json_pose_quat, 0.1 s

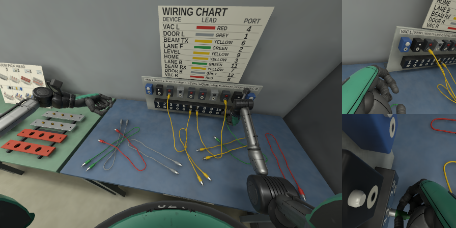R 580 -336 67, 60 37 -70, -20 -78 -59, 2, tips 15 34 107, 19 56 109, 7 46 63, -10 43 55, -22 42 51. L 482 289 217, -22 -73 -65, -97 24 5, 11, tips 17 -28 106, 17 -66 108, 6 -43 74, -10 -40 66, -22 -39 60. Base. Head 0 45. Camera 89 -1 595, 70 0 -72, 0 -100 0
{"right": {"position": [0.580, -0.336, 0.067], "rotation": [0.266, -0.903, 0.192, -0.277], "gripper": 0.002, "thumb": [0.015, 0.034, 0.107], "index": [0.019, 0.056, 0.109], "middle": [0.007, 0.046, 0.063], "ring": [-0.010, 0.043, 0.055], "little": [-0.022, 0.042, 0.051]}, "left": {"position": [0.482, 0.289, 0.217], "rotation": [0.345, 0.568, -0.708, 0.240], "gripper": 0.011, "thumb": [0.017, -0.028, 0.106], "index": [0.017, -0.066, 0.108], "middle": [0.006, -0.043, 0.074], "ring": [-0.010, -0.040, 0.066], "little": [-0.022, -0.039, 0.060]}, "base": [0.000, 0.000, 0.000], "head": [-0.002, 0.784]}

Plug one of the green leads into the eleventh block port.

{"right": {"position": [0.587, -0.337, 0.073], "rotation": [0.266, -0.903, 0.190, -0.278], "gripper": 0.000, "thumb": [0.019, 0.053, 0.095], "index": [0.023, 0.036, 0.095], "ring": [-0.011, 0.043, 0.055], "little": [-0.022, 0.041, 0.052]}, "left": {"position": [0.482, 0.290, 0.216]}, "head": [-0.001, 0.782]}
